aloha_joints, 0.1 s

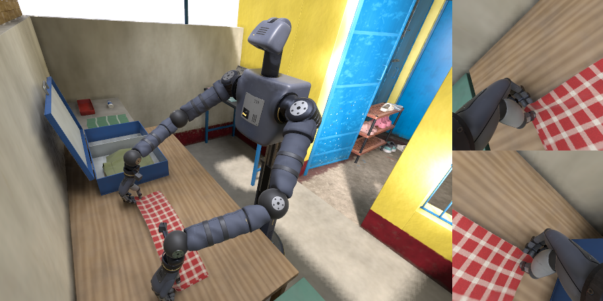R joints 53 20 -67 52 51 -64 30, 612 -176 28, -41 0 -91, 91 2 -41, 15, tips 15 32 125, 21 62 125, 4 62 126, -13 62 122, -28 65 109. L joints 45 27 -46 53 44 -67 16, 605 286 28, -41 -1 -91, -91 -2 41, 16, tips 15 -31 125, 21 -62 125, 4 -62 125, -13 -62 121, -28 -64 110. Torso joints 821. Base. Camera 714 687 806, -49 -70 -52, -84 53 7
[0.777, 0.466, -0.797, 0.925, 0.765, -1.176, 0.283, 0.16, 0.015, -0.031, 0.125, 0.021, -0.062, 0.125, 0.004, -0.062, 0.125, -0.013, -0.062, 0.121, -0.028, -0.064, 0.110, 0.924, 0.349, -1.163, 0.904, 0.888, -1.117, 0.521, 0.16, 0.015, 0.032, 0.125, 0.021, 0.062, 0.125, 0.004, 0.062, 0.126, -0.013, 0.062, 0.122, -0.028, 0.065, 0.109, 0.821, 0.000, 0.000, 0.000]

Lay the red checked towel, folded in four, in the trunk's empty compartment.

[0.784, 0.461, -0.797, 0.912, 0.765, -1.174, 0.277, 0.23, 0.015, -0.028, 0.125, 0.021, -0.065, 0.125, 0.004, -0.066, 0.125, -0.013, -0.067, 0.121, -0.027, -0.068, 0.110, 0.931, 0.339, -1.161, 0.883, 0.891, -1.114, 0.510, 0.24, 0.015, 0.028, 0.125, 0.021, 0.065, 0.125, 0.004, 0.066, 0.126, -0.013, 0.066, 0.122, -0.027, 0.068, 0.109, 0.821, 0.000, 0.000, 0.000]
